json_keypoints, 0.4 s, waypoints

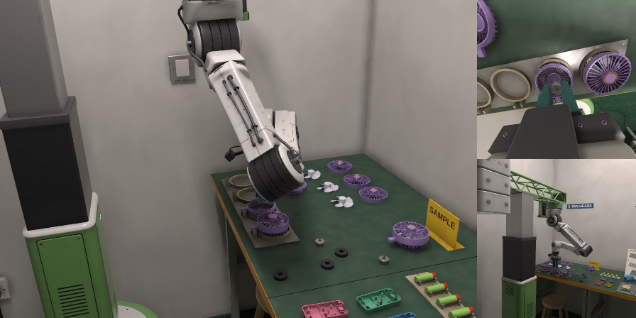R 452 47 72, 0 0 -100, -1 -100 0, 23. Base. Camera 129 -1095 672, 20 90 -38, 97 -24 -4
{"arm": {"points": [451.8, 47.7, 191.7, 452.4, 68.8, 71.7, 452.1, 26.1, 71.8]}, "base": [0.0, 0.0, 0.000]}

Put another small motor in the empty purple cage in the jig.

{"arm": {"points": [451.3, 53.6, 181.8, 452.0, 72.8, 61.9, 451.7, 34.9, 61.8]}, "base": [0.1, 0.0, 0.000]}
